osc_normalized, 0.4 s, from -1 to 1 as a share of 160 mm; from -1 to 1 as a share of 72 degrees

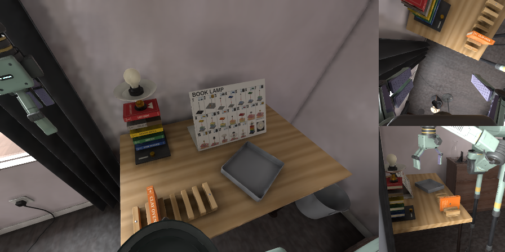R 607 208 385, 0 0 -100, -93 -38 0, 120. Base. Head -20 44. Camera 233 -27 623, 68 -24 -70, -33 -94 0

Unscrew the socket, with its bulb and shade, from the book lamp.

[0.347, -0.422, 0.169, 0.002, 0.001, -0.551, -1.00, 0.000, 0.000, 0.000, 0.000, 0.000]
